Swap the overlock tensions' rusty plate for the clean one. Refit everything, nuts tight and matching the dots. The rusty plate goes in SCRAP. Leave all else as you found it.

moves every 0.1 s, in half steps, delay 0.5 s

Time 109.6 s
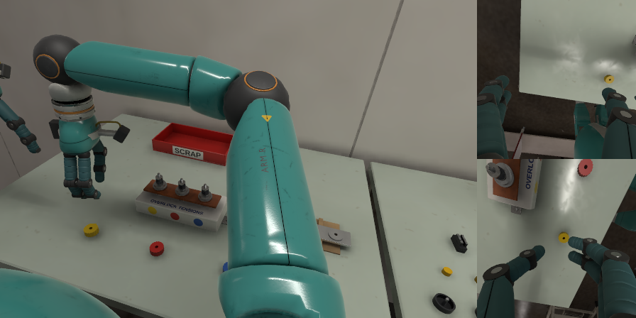C533 R440591358500600500499500400032t500475645i512524646m488524646e512540339 L388577366501600501599500485126t500575645i512426647m488426647e331535318

R532550528502518499500
R509542508502510499500
R499524498
hold
hold
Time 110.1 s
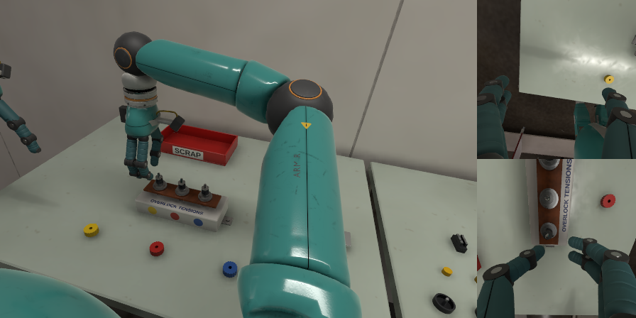C533 R460596374500600499478499403032t500475645i512524646m488524646e526544339 L388577366501600501599500485126t500575645i512426647m488426647e331535318

Rt500503500i500497500m500497500
Rt500511500i500489500m500489500
hold
Rt500511500i500489500m500489500
Rt500502500i500499500m500498500
Rt500502500i500498500m500498500
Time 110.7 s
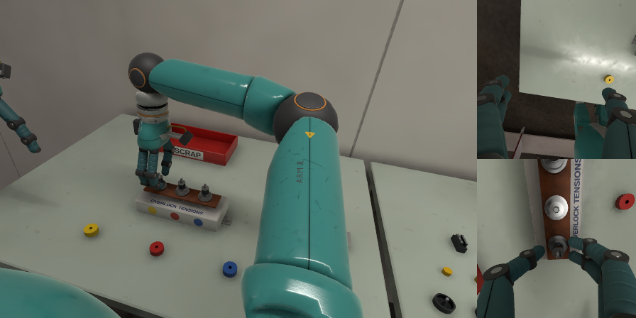C533 R462602375500600500473500404032t500475645i512524646m488524646e527547339 L388577366501600501599500485126t500575645i512426647m488426647e331535318

hold
Rt500505499i500496499m500496499
Rt500503499i500498499m500497499
Rt500503499i500498499m500497499
Rt500504499i500497500m500496499
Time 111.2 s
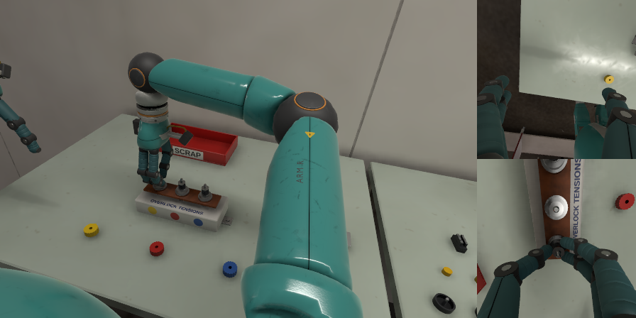C533 R462601375500600500473500404011t500486645i512514646m488514647e527547339 L388577366501600501599500485126t500575645i512426647m488426647e331535318

Rt500504498i500497499
Rt500505498m500495498
Rt500506498i500496499m500495498
hold
hold
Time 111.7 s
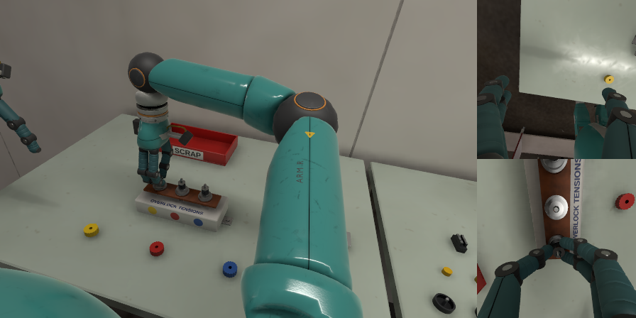C533 R462601375500600500473500404008t500487645i512512646m488513646e527547339 L388577366501600501599500485126t500575645i512426647m488426647e331535318

hold
R500488500m500494498
R500474500t500506497
R500460500t500507497i500496498
R500454497
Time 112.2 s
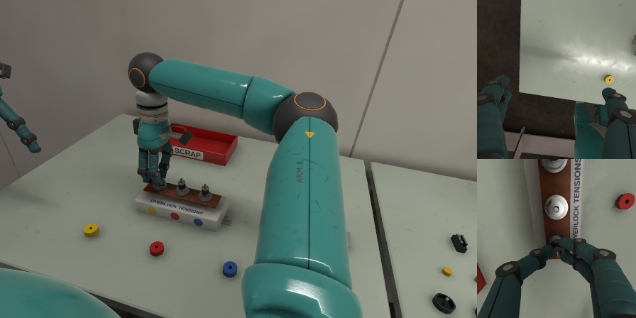C533 R462601375500600500473500404006t500488645i512511646m488512646e527547339 L388577366501600501599500485126t500575645i512426647m488426647e331535318

R489460488i500495498
R478472474e488476495
R461488452
R449496436t500507497m500493498
R441500427i500495498
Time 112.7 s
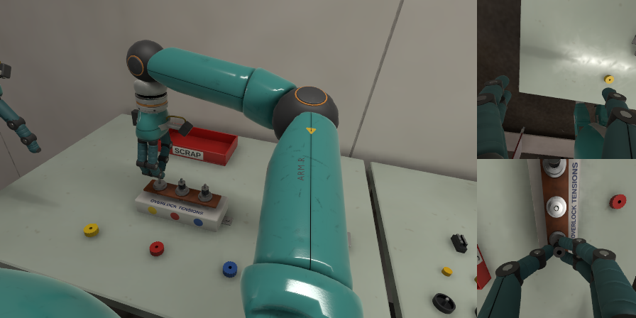C533 R462594375500600500473500404006t500488645i512511646m488512646e526543339 L388577366501600501599500485126t500575645i512426647m488426647e331535318

R439504424e466490501
R443522428e466492501
R450544440
R469570461
R487588485
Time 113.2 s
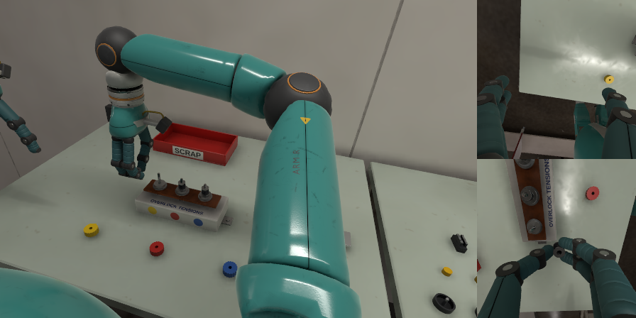C533 R450590362500600501473501404006t500488645i512511646m488512647e521539338 L388577366501600501599500485126t500575645i512426647m488426647e331535318

R497590497498502501500
R500582500e498540510
R500560500
R500534500
R500514500
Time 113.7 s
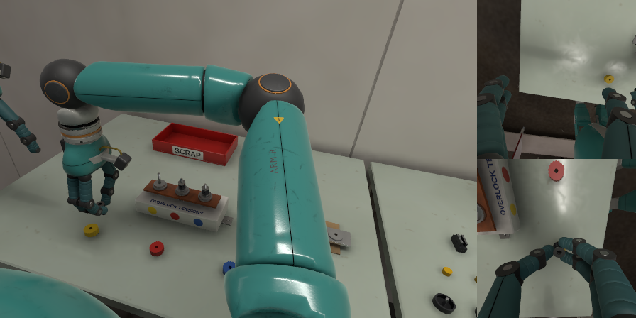C533 R439604348500600501473501404006t500489645i512511646m488512647e513544340 L388577366501600501599500485126t500575645i512426647m488426647e331535318

hold
hold
R500500500500498500500
Rt500504498i500498499m500497498
R500500500500498500500t500497500i500503500m500502499
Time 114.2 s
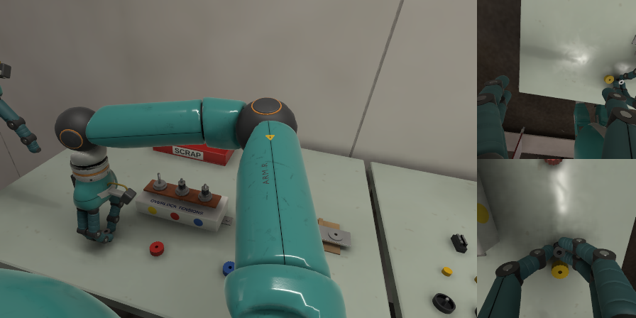C533 R439618348500600500473500404006t500488645i512511646m488512647e513551342 L388577366501600501599500485126t500575645i512426647m488426647e331536318

R500498500t500493501i500507501m500506500
R500494500t500493501i500507501m500506501
R500488500t500494501m500505501
R500474500t500497500
R500456500t500499500i500501500m500501500
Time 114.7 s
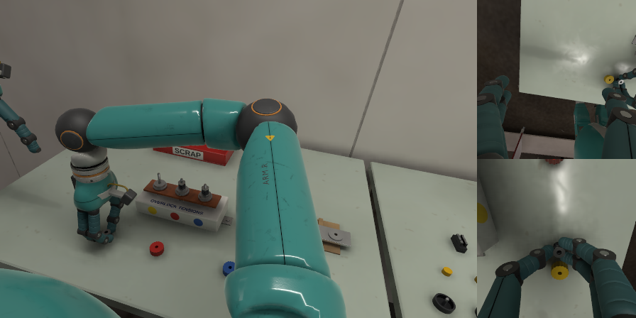C533 R439618348500600500474500403007t500488645i512512646m488512646e513551342 L388577366501600501599500485126t500575645i512426647m488426647e331536318

R500432500
R504414502e502452487
R515410511500502500500e511450485
R531420521e525460486
R556448536
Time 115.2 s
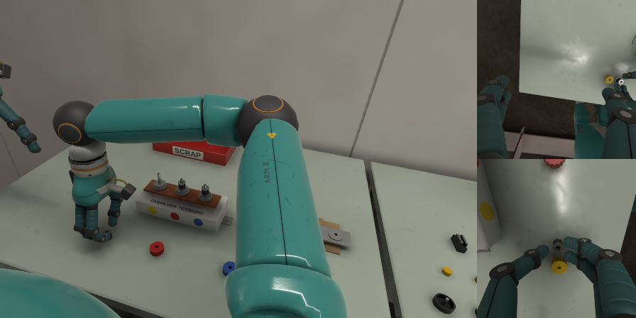C533 R439614348500600500474500403021t500480646i512518647m488518647e514550342 L388577366501600501599500485126t500575645i512426647m488426647e331536318

R572476549
R581494554
R583498555
R583500555e556508488
R579508554e552508487
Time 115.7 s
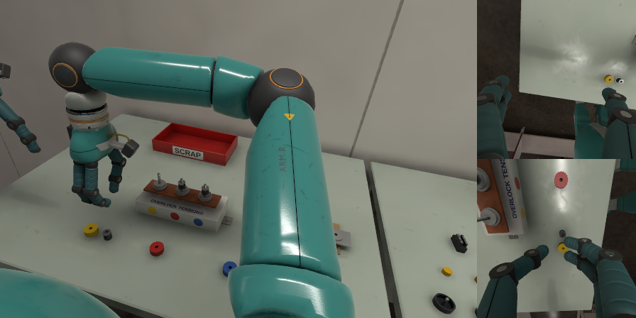C533 R446591353500600500473500404021t500480646i512518647m488518647e520538338 L388577366501600501599500485126t500575645i512426647m488426647e331535318

R564528543
R546548532
R526550517
R507538505
R500520500
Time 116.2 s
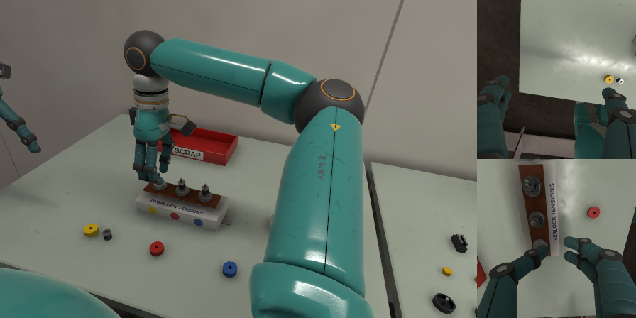C533 R469591367500600500473500404021t500480646i512518647m488518647e536541335 L388577366501600501599500485126t500575645i512426647m488426647e331535318

hold
hold
hold
Rt500505500i500495500m500494500
R499498498
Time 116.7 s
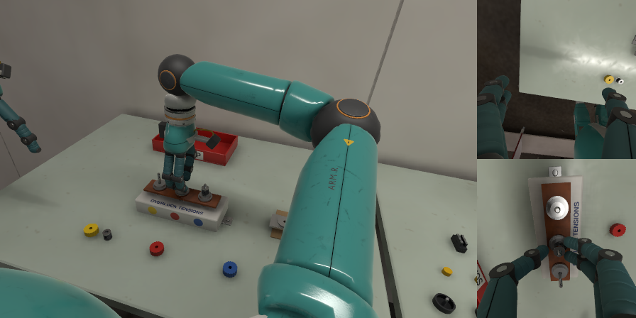C533 R475601372500600500473500404021t500480646i512518647m488518647e540547335 L388577366501600501599500485126t500575645i512426647m488426647e331535318

Rt500505500i500495500
Ri500498500m500498500
Rt500504499i500497499m500497499
Rt500507497i500495498m500494498
Rt500505498i500496499m500495498
Rt500503499
Rt500503499
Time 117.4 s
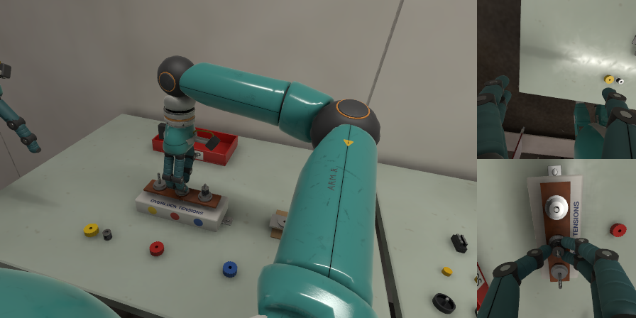C533 R475601371500600500473500404011t500485646i512514647m488513647e540547335 L388577366501600501599500485126t500575645i512426647m488426647e331535318

Rt500504499i500497499m500496499
Rt500505498
Ri500496499m500495499
Rt500505498m500495498
R500494500
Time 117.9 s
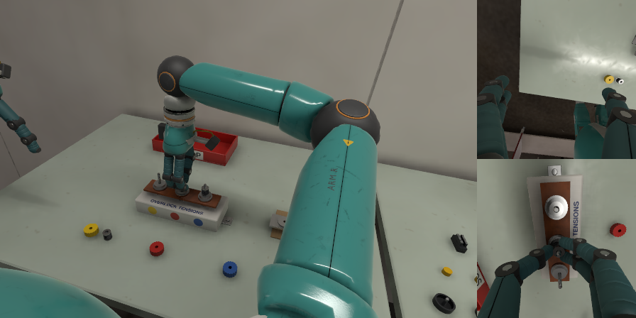C533 R475601371500600500473500404006t500488645i512512646m488511646e540547335 L388577366501600501599500485126t500575645i512426647m488426647e331535318

R500482500t500506498i500496498m500495498
R500468500m500495498
R500454500i500495498
R501456492e496470493
R500466476
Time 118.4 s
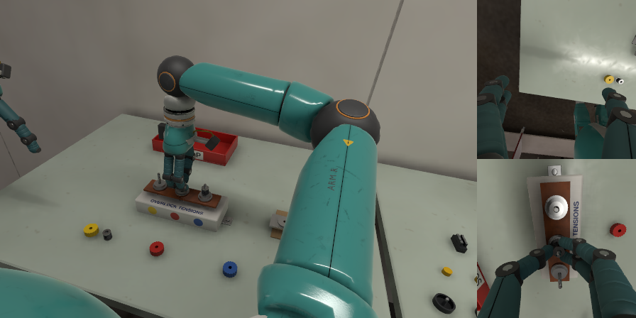C533 R475601371500600500473500404006t500488645i512511646m488511647e540547335 L388577366501600501599500485126t500575645i512426647m488426647e331535318

R502480453
R502492429
R503500412
R505502405e530486479
R505514408t500507497m500494498
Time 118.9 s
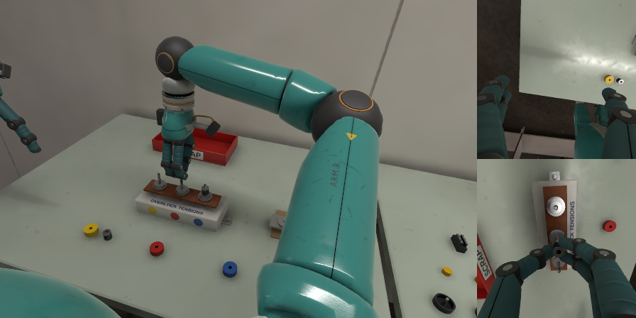C533 R475591370500600500473500404005t500488645i512511646m488511646e540541334 L388577366501600501599500485126t500575645i512426647m488426647e331535318

R503534418
R501560441
R501582470i500495498
R499590490e501540513
R499586498
